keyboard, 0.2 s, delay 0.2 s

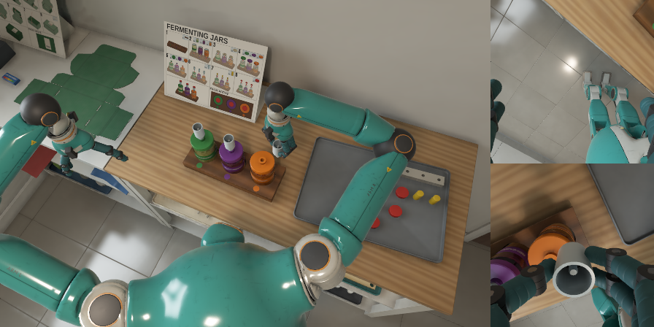R 43 856 493, 1 100 0, 69 -1 -73, 25, tips 0 -22 145, 12 20 146, -12 21 146. L -453 747 399, 0 100 0, 98 0 19, 126, tips 0 75 145, 12 -74 147, -12 -74 147. Base. Camera 1088, -6 89 46, 100 7 0

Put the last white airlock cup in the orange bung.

R> a8 f8 x15
